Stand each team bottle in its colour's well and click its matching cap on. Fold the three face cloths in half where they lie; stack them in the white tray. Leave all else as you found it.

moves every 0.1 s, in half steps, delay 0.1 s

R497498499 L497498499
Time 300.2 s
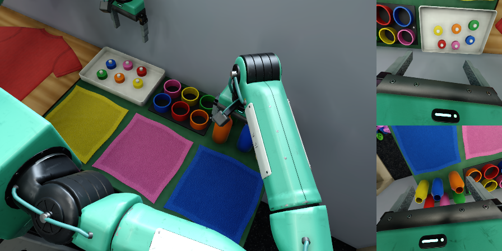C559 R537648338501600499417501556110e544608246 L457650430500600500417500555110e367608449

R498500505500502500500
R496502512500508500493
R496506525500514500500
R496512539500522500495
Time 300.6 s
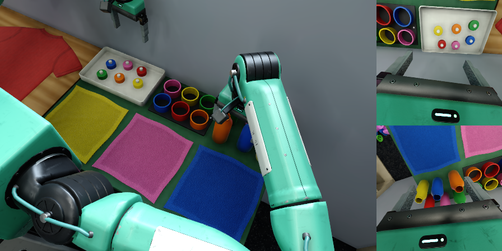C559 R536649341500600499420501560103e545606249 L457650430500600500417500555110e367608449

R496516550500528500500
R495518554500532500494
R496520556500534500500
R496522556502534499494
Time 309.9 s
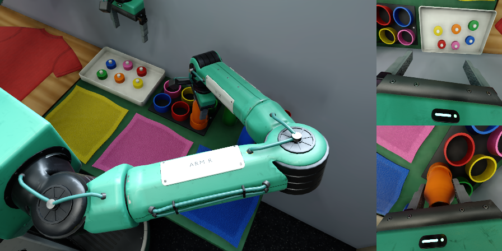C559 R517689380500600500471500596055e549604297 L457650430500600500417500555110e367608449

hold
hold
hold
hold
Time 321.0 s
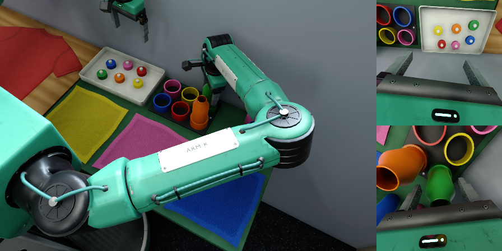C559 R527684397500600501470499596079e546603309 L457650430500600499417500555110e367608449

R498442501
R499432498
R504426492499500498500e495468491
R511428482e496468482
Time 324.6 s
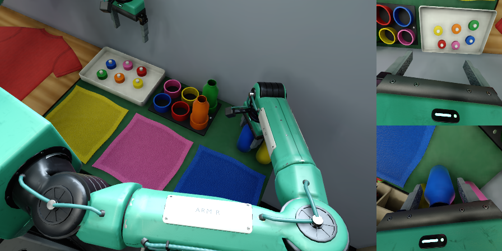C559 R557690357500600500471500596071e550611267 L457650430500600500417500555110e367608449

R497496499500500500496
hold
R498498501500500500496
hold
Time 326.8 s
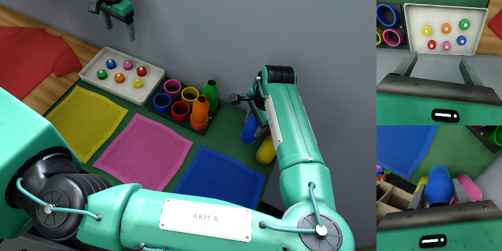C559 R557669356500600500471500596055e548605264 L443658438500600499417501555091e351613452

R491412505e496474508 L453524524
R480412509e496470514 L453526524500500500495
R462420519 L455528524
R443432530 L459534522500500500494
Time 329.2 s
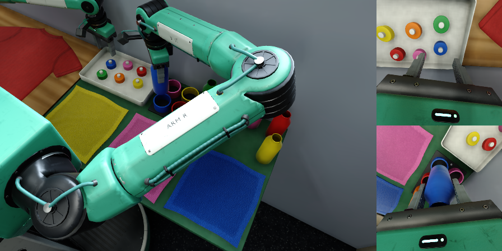C559 R482667399500600500471500596055e535588326 L426688449500600500417500556060e333627451

R499540498e502522512
R499532498e503518509
R499522496e504514505
R499516496e500510506
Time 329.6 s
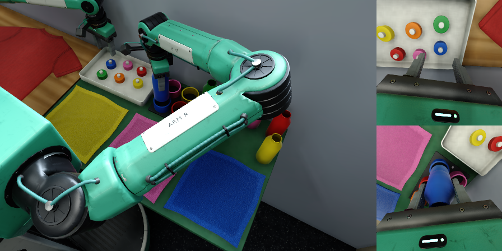C559 R482676399500600500471500596055e535592328 L426688449500600500417500556060e333627451

hold
R499500498
hold
hold
hold
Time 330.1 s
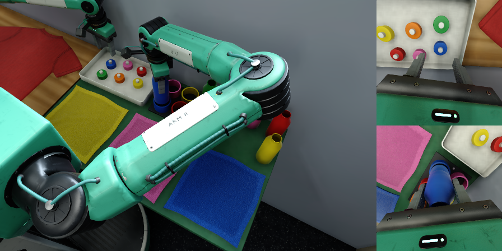C559 R482677399501600500471500596055e535593328 L426688449500600500417500556060e333627451

hold
R503498497 L499496496
hold
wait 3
R498502501
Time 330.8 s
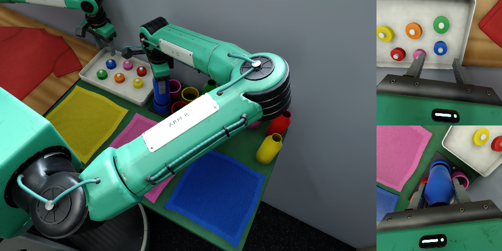C559 R483677399501600500471500596055e535593328 L426687448500600500417500556060e332627451

R498508501
R500510500
R499510498
R499508498
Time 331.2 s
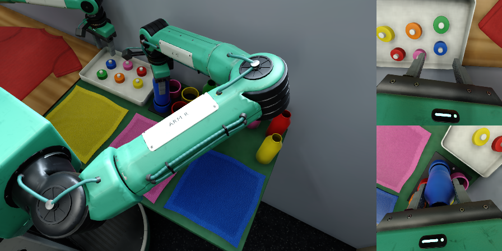C559 R483680399500600500471500596055e535594329 L426687448500600500417500556060e332627451

R499508498
R499510498
R499510498
R501508497
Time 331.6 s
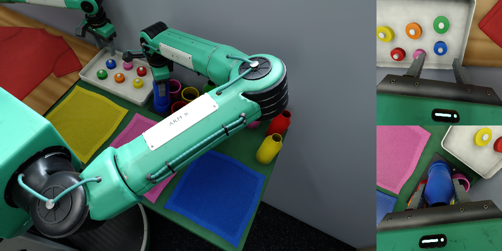C559 R483682399501600500471500596055e535595329 L426687448500600500417500556060e332627451

R501508497
R499510498
R499510498
R499510498
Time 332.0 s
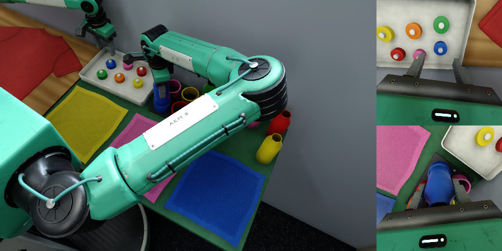C559 R483685399501600500471500596055e535597330 L426688448500600500417500556060e332627451

R499510498
R499508496
R499508498
R499508498
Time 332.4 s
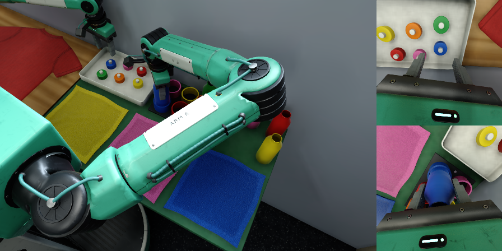C559 R483687399501600500471500596055e536598331 L426687448500600500417500556060e332627451

R499508498
R499510498
R499510498
R499498498
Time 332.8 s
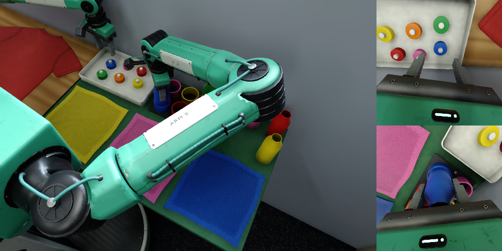C559 R483688399501600500471500596055e536599331 L425687448500600500417500556060e332627451

hold
hold
hold
hold
hold
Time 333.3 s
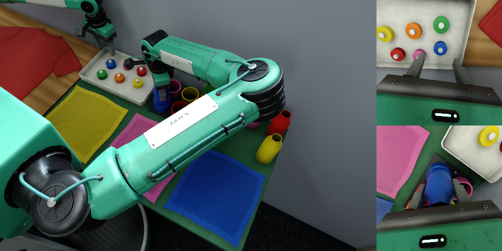C559 R483688399501600500471500596055e536599331 L426687448500600500417500556060e332627451

R499498498501500502524
hold
hold
hold
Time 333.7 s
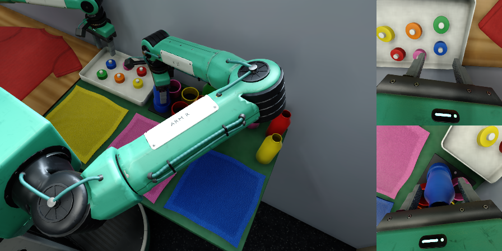C559 R483688399500600500471500596079e536599331 L426687448500600500417500556060e332627451

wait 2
R501492496
R501484496
R499474498
R499468498
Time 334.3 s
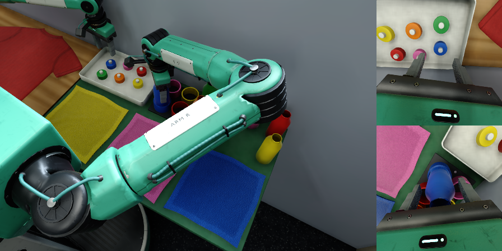C559 R483684399500600500471500596079e536598330 L426687448500600500417500556060e332627451

R499458498
R499450498
R499440498
R503436497e495468487
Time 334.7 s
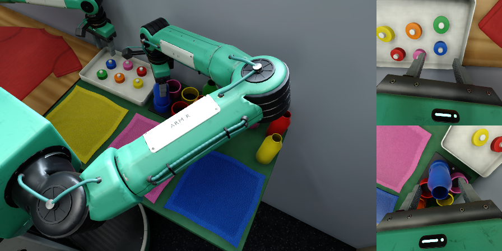C559 R483675399500600500471500596079e536593327 L426688448500600500417500556060e332627451

R521438495
R545448489
R566470484
R578490482
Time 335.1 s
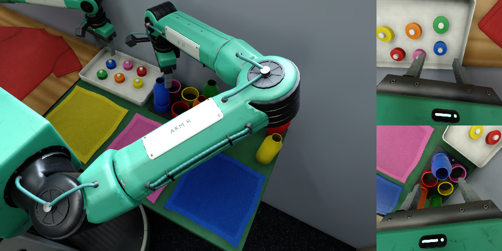C559 R494664397499600500471500596079e539589318 L425687448500600500417500556060e332627451

R580500481501498497500
R580500481e519510456
R581498483e516508459
R579496484e514510461
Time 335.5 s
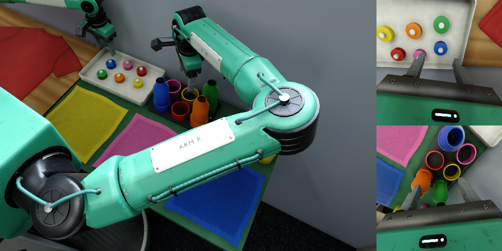C559 R512664393500600500471500596079e543592308 L426687448500600500417500556060e332627451

R580498481
R580500481
R581500483
R581498483
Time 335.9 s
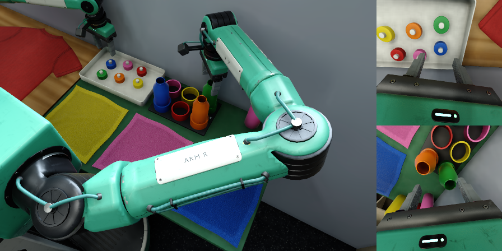C559 R528664390500600500471500596079e546595299 L426687448500600500417500556060e332627451

R583498482e506508475
R580498481
R578498482
R578498482
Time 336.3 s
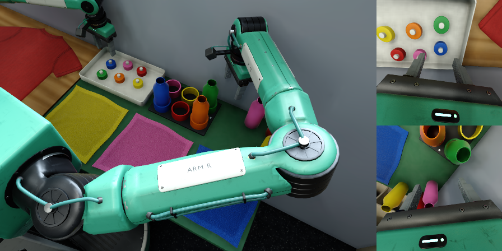C559 R547664385500600500471500596079e548598292 L426687448500600500417500556060e332627451

R571498484
R565498486
R557500487
R547504490e501504502
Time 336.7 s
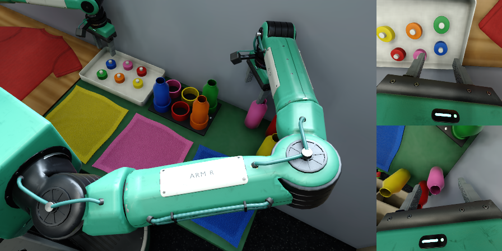C559 R563664382500600500470500595079e549600290 L426687448500600500417500556060e332627451

R535512492e500504506
R530520496e501510510
R521524499e501512510
R513524502e500508513
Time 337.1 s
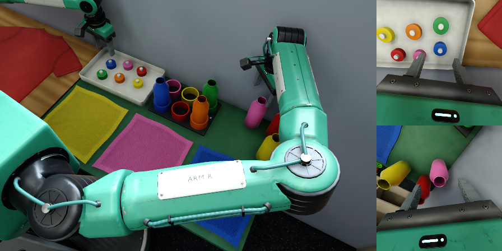C559 R567666380502600502469498595079e549601288 L425687448500600500417500556060e333627451

Re499506517
R505512502
hold
hold
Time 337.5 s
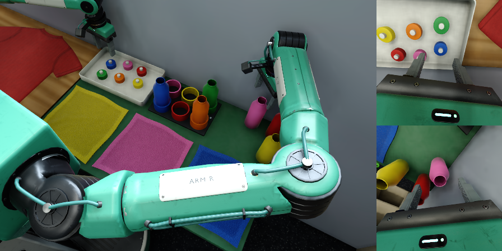C559 R568668380502600504469497595079e549602288 L425687448500600500417500556060e333627451

R503518503
R504530505
R502548506489506506500
R502560506486506507500
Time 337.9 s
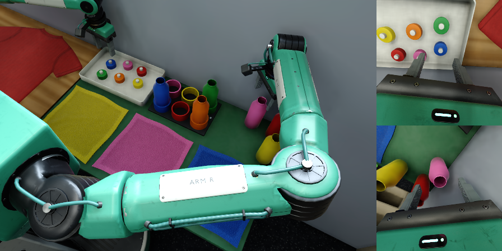C559 R568672380502600505470496595079e550604288 L425687448500600500417500556060e333627451

R502566506
R502572506484506508500e498518545
R500568506e498514549
R502568506
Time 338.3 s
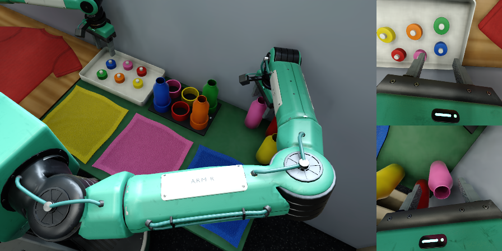C559 R568683380501600505471496596079e550608289 L425687448500600500417500556060e333627451

R503556508483504506500
R502544506481504506496
R502532506
R501522508481504506496
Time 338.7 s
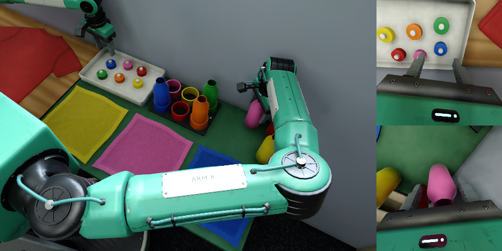C559 R568689380500600505470495595072e550610290 L425687448500600500417500556060e333627451

hold
R503516508480504505496
hold
R501516508481504506496
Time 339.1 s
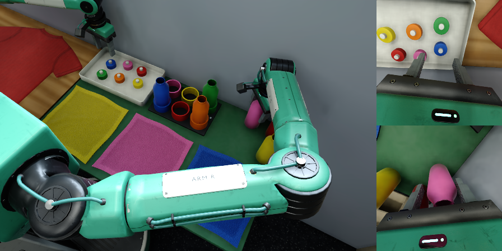C559 R568689380501600505471495595064e550610290 L425687448500600500417500556060e333627451

hold
R503516508480504505496
hold
R501516508481504506496
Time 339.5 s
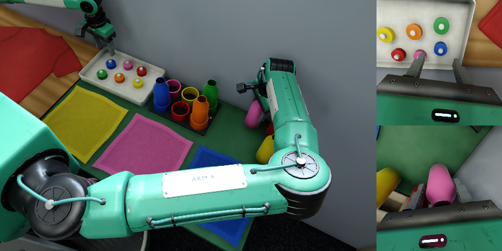C559 R568690380501600505471496596060e550610290 L425687448500600500417500556060e333627451

hold
R503514508481504506496
hold
R503514508480504505496
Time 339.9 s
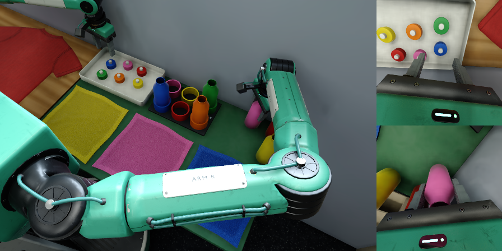C559 R568690380500600505471495596054e550610290 L425687448500600500417500556060e333627451

hold
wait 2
R501508508
R501500508
R501486510
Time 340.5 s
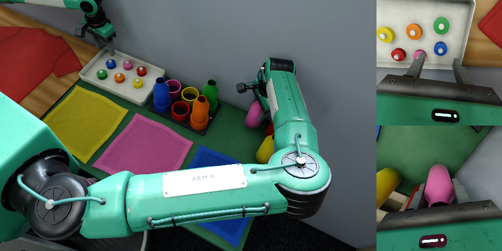C559 R568689380500600504471496596054e550610290 L425687448500600500417500556060e333627451

R501472510
R503454514
R501432516
R499412517
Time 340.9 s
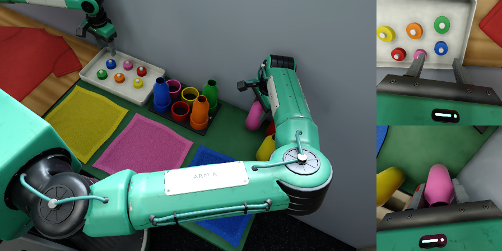C559 R568685379500600499470501595054e550608290 L426687448500600500417500556060e333627451

R500406519
R503400520493504504500e489458529
R500394519
R497382522
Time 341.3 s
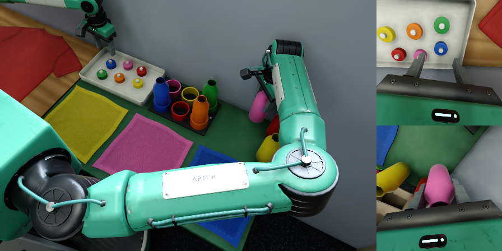C559 R568671379501600500470501595054e549601289 L426687448500600500417500556060e333627451

R491382524
R469388532
R496500499496500501500
R497502499
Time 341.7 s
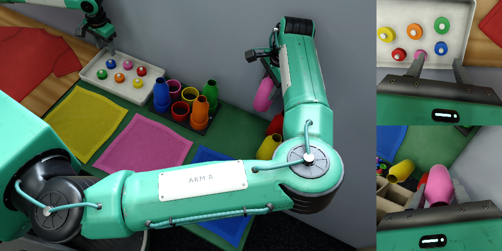C559 R567659379500600500471500596054e548599288 L426687448500600500417500556060e333627451

hold
hold
hold
L498498501
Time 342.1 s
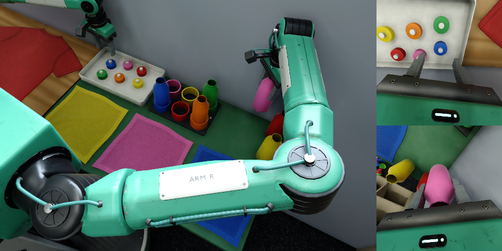C559 R567659379500600499470501595054e549599288 L426687448500600500417500556060e333627451

R494496502
R491490499
R487484494
R482476491
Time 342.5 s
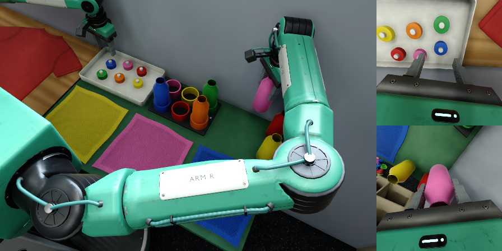C559 R566658379500600498470502596054e548598288 L426687448500600500417500556060e333627451

R477468487
R473462484
R464462487
R454460495
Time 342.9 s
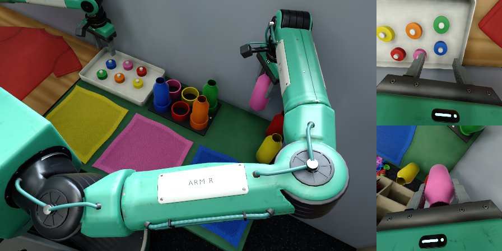C559 R559650376500600498471502596054e548596284 L426687448500600500417500556060e332627451

R442464503
R431474515e492476520
R424482526
R423490535
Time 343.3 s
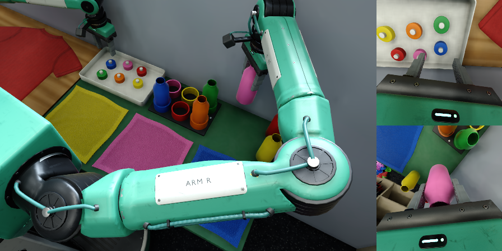C559 R544645381500600498471502596054e546591287 L426687448500600500417500556060e333627451

R422496539
R423496541
R424496538e486482553
R424496538e485482554
